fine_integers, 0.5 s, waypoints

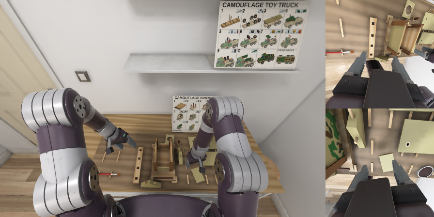R 353 -178 101, -1 0 -100, 26 -97 0, 69. L 385 201 241, 6 -35 -93, -6 -94 35, 73. Base. Camera 25 2 867, 73 1 -69, 2 -100 0
35261,-17774,10116,-31135,-4121,86,6876,38483,20123,24094,27834,-618,1026,7284,0,0,0

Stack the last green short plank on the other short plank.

34392,-21037,7141,-31072,-4621,7,6876,38446,20067,24105,27833,-619,1018,7285,-7,-2,2
